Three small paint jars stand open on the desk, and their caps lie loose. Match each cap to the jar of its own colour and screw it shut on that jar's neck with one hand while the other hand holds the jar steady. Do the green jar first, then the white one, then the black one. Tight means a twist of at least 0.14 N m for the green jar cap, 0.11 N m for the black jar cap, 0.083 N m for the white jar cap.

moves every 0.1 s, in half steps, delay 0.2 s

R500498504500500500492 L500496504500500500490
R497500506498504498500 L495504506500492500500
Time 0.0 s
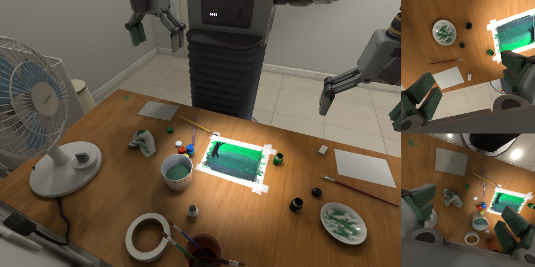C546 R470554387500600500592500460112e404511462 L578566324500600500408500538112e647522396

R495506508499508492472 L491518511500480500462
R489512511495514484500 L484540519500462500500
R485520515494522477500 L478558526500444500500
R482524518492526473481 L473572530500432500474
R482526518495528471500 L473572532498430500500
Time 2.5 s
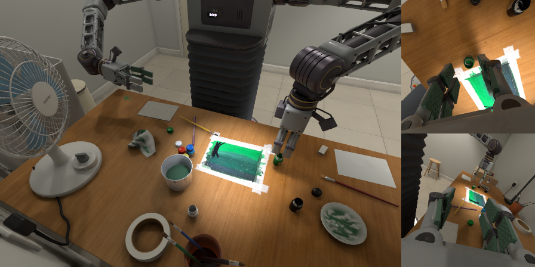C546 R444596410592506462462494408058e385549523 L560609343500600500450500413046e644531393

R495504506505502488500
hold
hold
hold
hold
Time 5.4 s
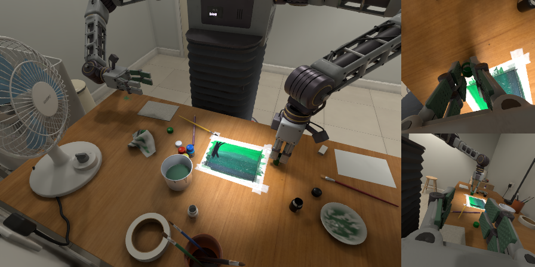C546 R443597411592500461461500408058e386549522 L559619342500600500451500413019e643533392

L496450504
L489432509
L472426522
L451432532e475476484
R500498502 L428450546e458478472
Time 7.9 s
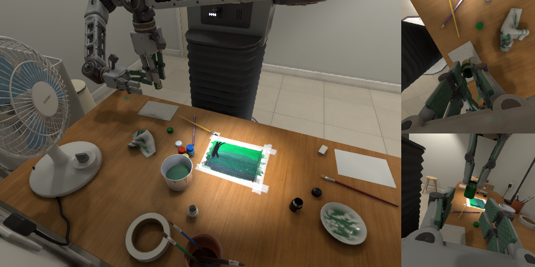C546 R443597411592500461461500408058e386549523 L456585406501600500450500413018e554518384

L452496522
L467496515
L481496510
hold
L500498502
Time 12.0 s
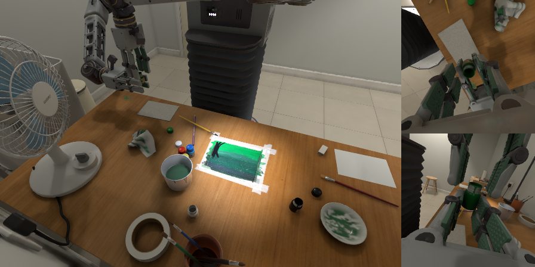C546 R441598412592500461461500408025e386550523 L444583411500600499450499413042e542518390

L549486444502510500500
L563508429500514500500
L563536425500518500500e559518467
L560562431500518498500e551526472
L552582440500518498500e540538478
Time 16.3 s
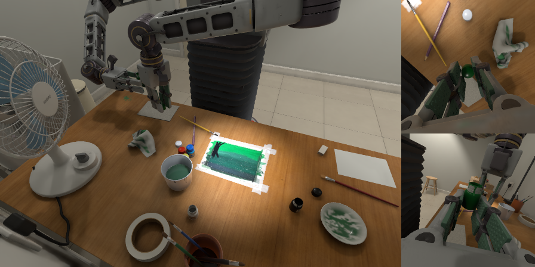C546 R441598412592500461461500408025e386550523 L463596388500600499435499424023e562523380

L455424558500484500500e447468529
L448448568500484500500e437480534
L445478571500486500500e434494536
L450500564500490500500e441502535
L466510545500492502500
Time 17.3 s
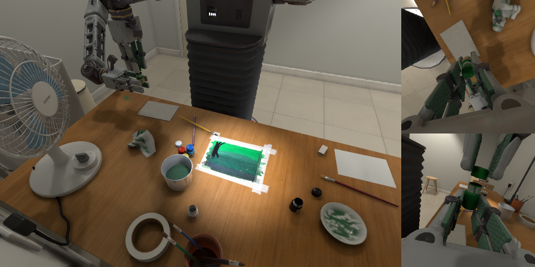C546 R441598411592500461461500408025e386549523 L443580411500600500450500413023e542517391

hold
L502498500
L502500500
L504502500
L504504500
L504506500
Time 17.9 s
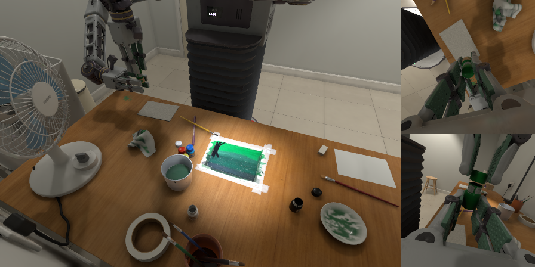C546 R441598412592500461461500408025e386549523 L443581411500600500450500413023e542517391

L502508502
L502506502
L502506500
L504506500
L504508500
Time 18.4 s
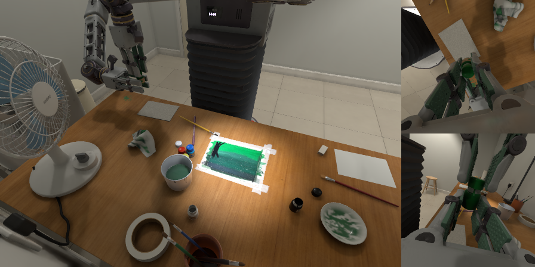C546 R441598411592500460460500408025e386549523 L443583411500600500450500413023e541518391

R502496500500500500500 L504496500
hold
R502496502 L502496502
hold
hold
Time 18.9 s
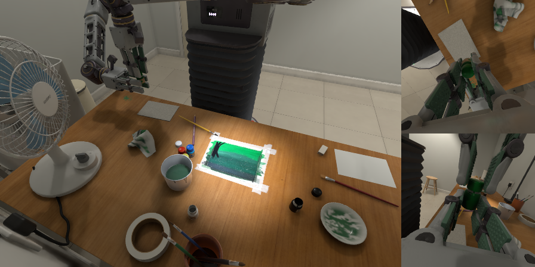C546 R441598412592500460460501408025e386549523 L443583411500600500450500413022e542519391

hold
L504498500500506500500
L504496500500534500500e496522498
L502496500502564500500
L502498500502580502500
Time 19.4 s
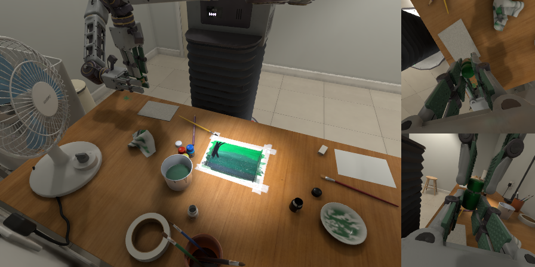C546 R441598412592500460460500408025e386549523 L443583411501600500436500423022e541520390

L502498500500584502500e494508501
L502496500498584502500
L502496502498584502500
L502496500500584502500
L502496500500584502500e500506500
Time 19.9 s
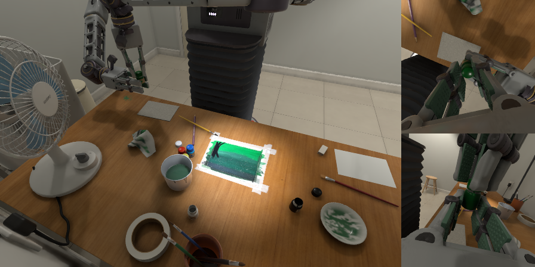C546 R441598412592500460460500408025e386549523 L443584411501600500401501489022e541523390

L502496500500584504500
L502496500500582504500
L502496502500582502500
L500496502500584502500e494502503
L500496502500584502500
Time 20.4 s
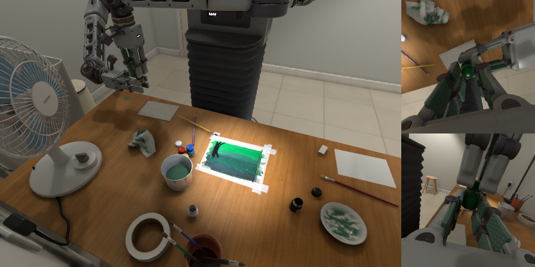C546 R441598412592500460460501408025e386549523 L443584411501600500416501554022e541526389

L500496502500584502500
L502496502502584502500
L502494502502584504500e502506498
L502494502502584504500
L500494502502584502500
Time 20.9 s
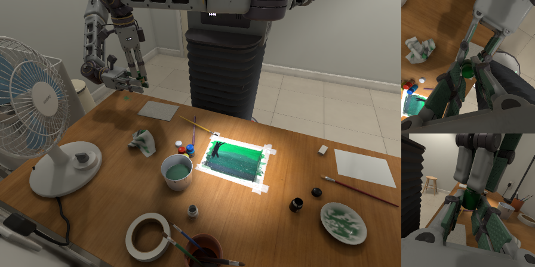C546 R441598412592500460460501408025e386549523 L443584411501600500477500597022e541527389

L500494502502584502500
L500496502502584502500e496504502
L502496502500582502500
L502494502500584502500
L502496502502584502500
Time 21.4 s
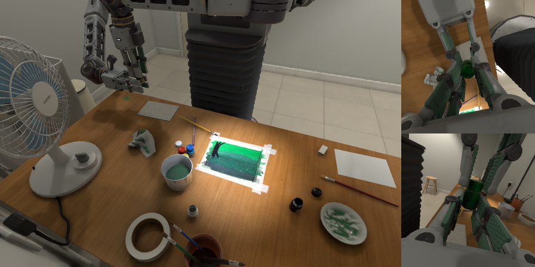C546 R441598412592500460460501408025e386549523 L443584411501600500551500586022e541528389

L500494502502582502500e498502502
L500494502502584502500
L502494504502584502500
L502494502502584504500
L502494502502584504500e498504500
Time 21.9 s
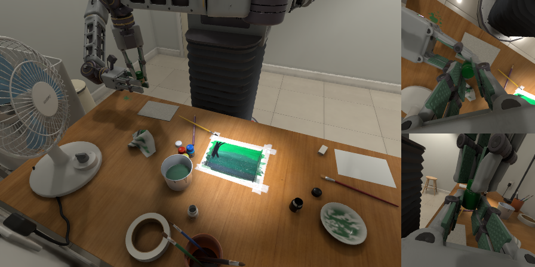C546 R441598412592500460460501408025e386549523 L443584411501600500598499518022e541529389

L500494502502578502500
L500494502500566502500
L500494504500548502512
L502494502502524502500
hold
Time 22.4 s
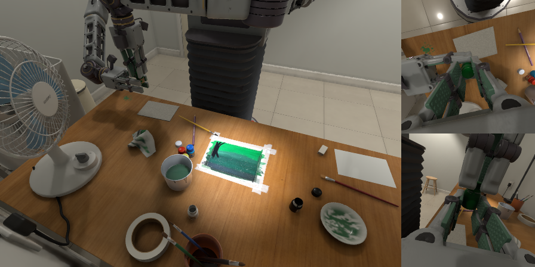C546 R441598412592500460460501408025e386549523 L443584411501600500592499461028e541530389

hold
L502498502500484502500
L502496502500452500500e500496502
L504496502500428500500
L504496502498420500500
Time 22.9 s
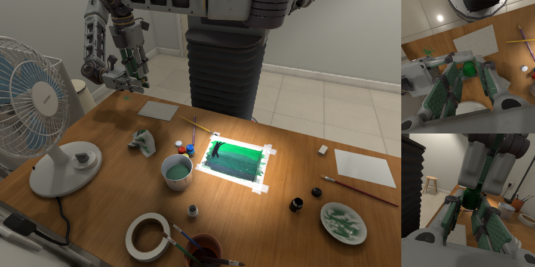C546 R441598412592500461461501408025e386549523 L443584411500600501597500475034e541530389

L504498502500418500500e494496503
L502498502500418500500
L502498500500416500500
L502498500500416500500e496496504
L504496500500416500500
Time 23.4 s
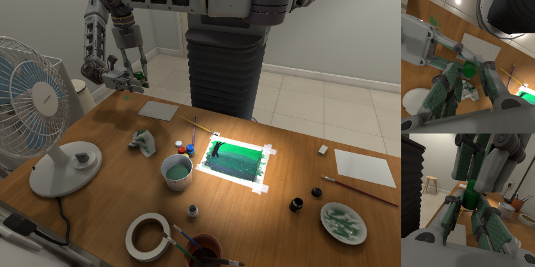C546 R441598412592500460460501408025e386550523 L443584411500600500588500548034e541529389

L504496500500416500500
L504496502500418500500
L502496502500418500500e496492504
L502496502498418500500
L502496500498416500500
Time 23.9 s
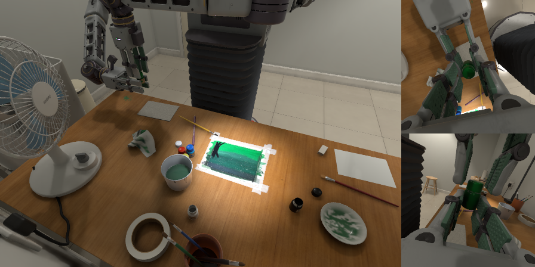C546 R441598412592500460460501408025e386550523 L443584411500600501530499595034e541527389

L504500502500416500500
L504498500500416500500
L504496500500418500500e496492504
L502496500500418500500
L502496502500418500500
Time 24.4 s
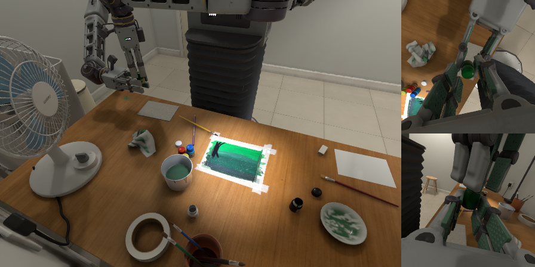C546 R441598412592500460460501408025e386550523 L443583411500600500448500586034e541526389

L502498502500416500500
L504496500500418500500e500492502
L504496500500440500500
L504496500500472500500
hold
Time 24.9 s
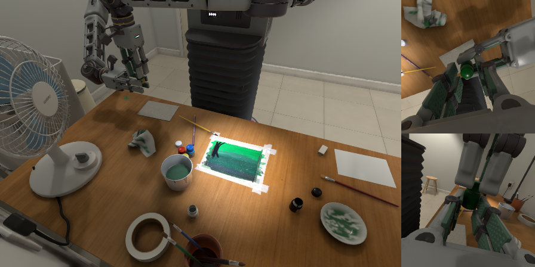C546 R441598412592500460460501408025e386549523 L443583411500600500408500538034e541524390

L502498500500500502466
hold
L504496502500500500500
hold
hold
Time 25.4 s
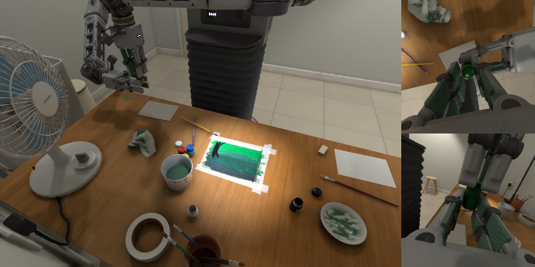C546 R441598412592500461461501408025e386549523 L443583411500600500407500536023e542524389

L502498502500522500500
L502498502500554500500
L502496502500574500500
L502496502500580502500e496506502
L502496502500582502500
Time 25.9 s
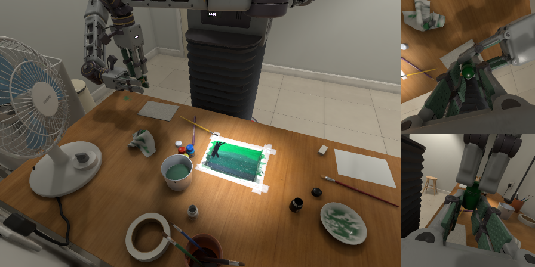C546 R441598412592500460460500408025e386549523 L443584411501600500423501564023e541526389

L502496502500584502500
L502496502500582500500e498508502
L502498500502582500500
L502498500502582500500e498504502
L504496500500582502500
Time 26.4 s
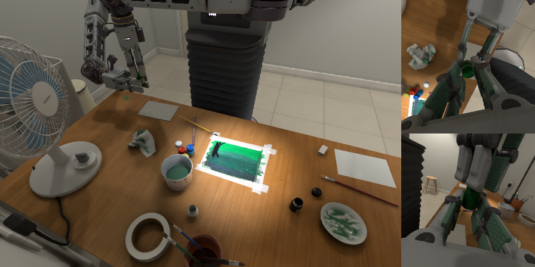C546 R441598412592500460460500408025e386549523 L443583411501600500488500599023e541527389

L504496502500578502500
L502496502500564502500
L502496500500544502500
L502496500500522502500
hold
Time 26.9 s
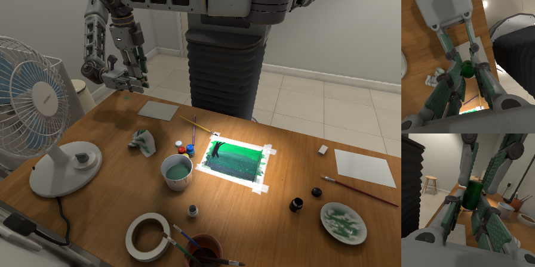C546 R441598412592500460460500408025e386549523 L443584411501600501547499588022e541528389

hold
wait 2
R504498500500498500510
R504498500500498500505
R502496500500498500522
L512498499
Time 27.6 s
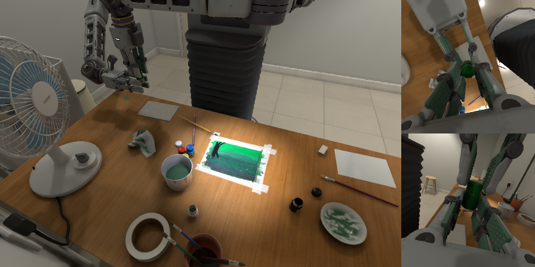C546 R441598411592500460460501408035e386550523 L443583411500600501550500587022e541529389

R502496502500500500525 L523498492
L544498482e534496479
L565498470e555494469
L582502459e574500463
L593506448e588504462
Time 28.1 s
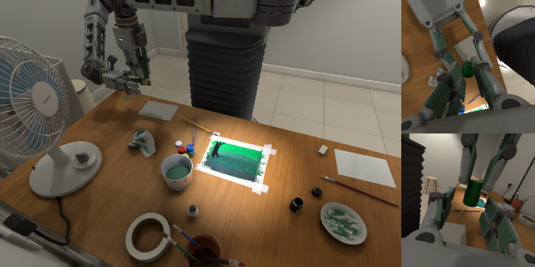C546 R441598412592500461461501408058e386549523 L451584407500600500550500587022e550528384

L604510441
L608512436
L608516436
L608516436e602506485
L608514436498500498500
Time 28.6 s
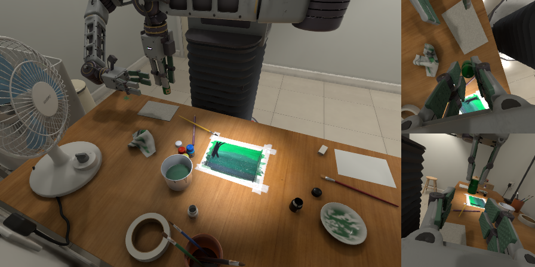C546 R441598412592500461461501408058e386549523 L475587393499600500550500587022e577530375

L606512435
L608514434
L608516434
L608514434e601504519
L606514437
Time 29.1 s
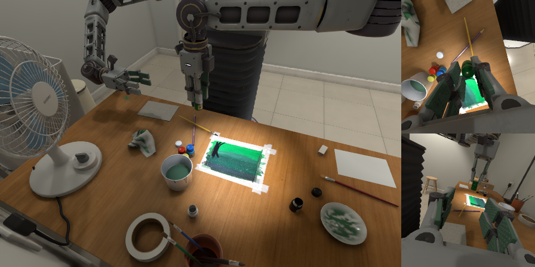C546 R441598412592500461461501408058e386550523 L503591376499600500550501587022e607533376

L606514435
L604514437
L606514435e579502535
L606514435
L602518437
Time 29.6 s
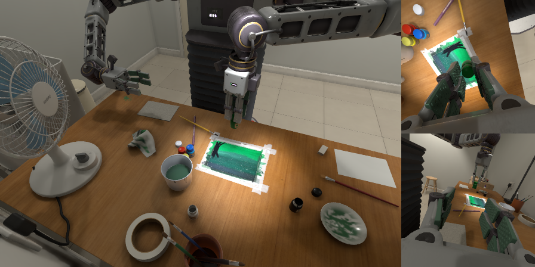C546 R441598412592500461461501408058e386550523 L534596357500600500550500587022e631534384

L598530443
L581542451
L562558463
L536564479
L519562490e500510500
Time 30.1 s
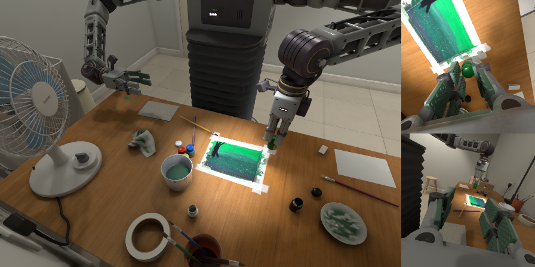C546 R441598412592500461461501408058e386550523 L557606343500600500550500587022e644538392

L506546499
L500526500
L500514502
L500506502
hold
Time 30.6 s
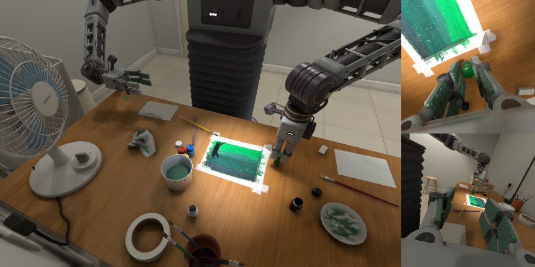C546 R441598411592500461461501408058e386550523 L559618341500600500550500587022e644540392

L502502502
hold
hold
L502498502
hold
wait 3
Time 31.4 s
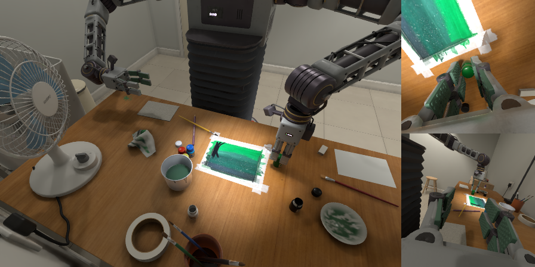C546 R441598412592500461461501408058e386550523 L559618341500600500550500587022e644540392

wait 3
R505498490
R510498475 L502496502500500500510
R518496451 L500494502
R526496434500500502500 L498486500500500502521
R527496424 L490466495500494502500
R527496428 L481446490498484500500
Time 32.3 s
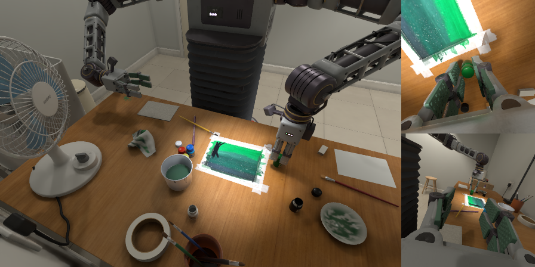C546 R445598402592500461461501408058e386553515 L559617341500600500550500587043e644540392

R521496444498500500500 L460436478498468500500
R513496465 L437436466500452502500
R505498486 L416450454500442502500
R500498498 L401470445498436502503e400490447
R500498502 L393488442498434502500
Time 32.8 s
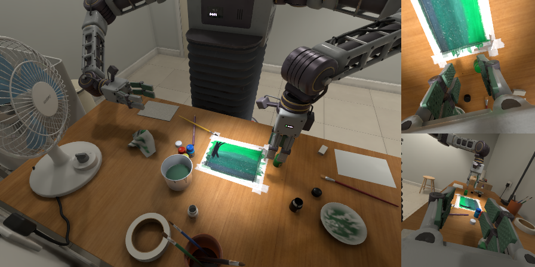C546 R449598389592500461461500408058e387558503 L548604335499600499524501597044e633537385

L389492440498432504500
L391496440498434504500
L397498442496438504500
L404502447496442504500e379506485
Re501498494 L412506452495446506500e384504491
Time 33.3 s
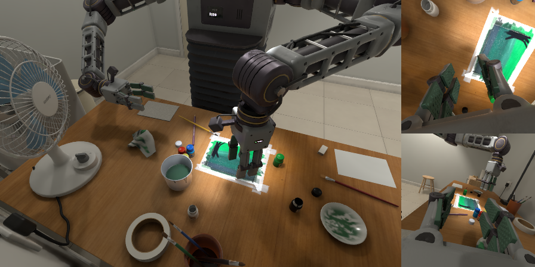C546 R449598389592500461461500408058e387557504 L517601317498600498459501591047e602537375

L426510457495452506500
L437518464498456504500
L447528469498460504500
L452530472498464504500
L466528479498472502500
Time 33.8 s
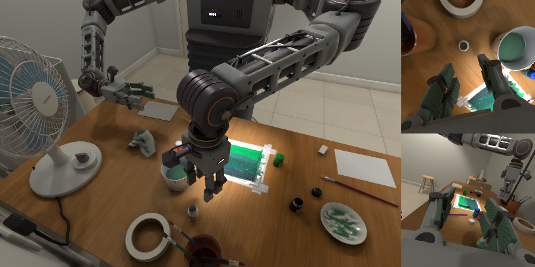C546 R449598389592500461461500408058e387557504 L499605307497600496426500568047e575540375

L479524488498480502500
L495510493496490502500
hold
L506498503
hold
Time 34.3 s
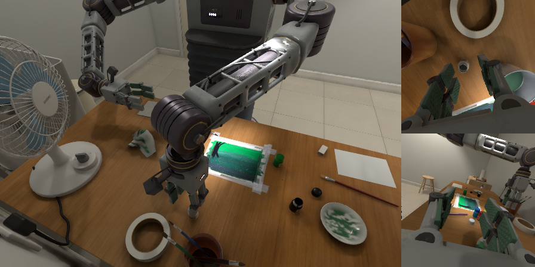C546 R449598389592500461461500408058e387557503 L491610302496600494415500552047e564543378

L506502503
L512508499
L518520498500500500497
L518532500
L514536501
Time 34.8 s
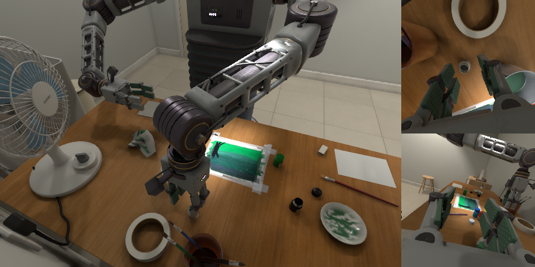C546 R448598389592500461461500408058e387557504 L492612302496600494415500552046e565544378

L508524501
L504512502
hold
hold
L504496502500500500460
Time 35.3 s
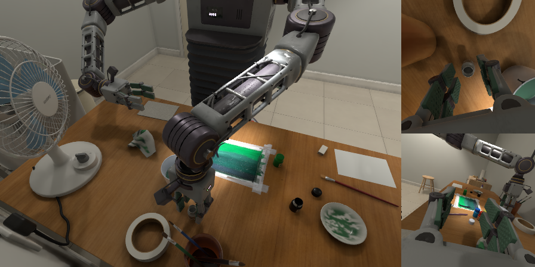C546 R449598389592500461461500408058e387557503 L494619302496600494415500552044e565547378

L504496502500500500460
L504496504500500500460
L504496504500500500466
hold
hold
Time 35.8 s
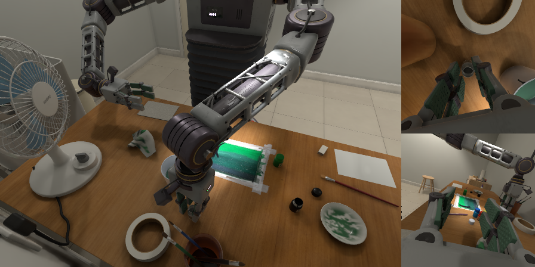C546 R449598389592500461461500408058e387557503 L494619302496600494415500552018e565547378

hold
hold
hold
hold
L503496506
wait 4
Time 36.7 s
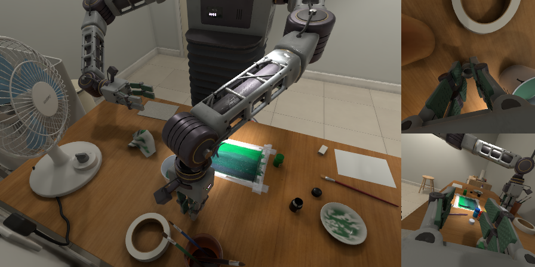C546 R449598389592500461461500408058e387557504 L494619302496600494415500552018e566547378

L504488502
L504474504
L503452508
L499434516e509466495
L493418528
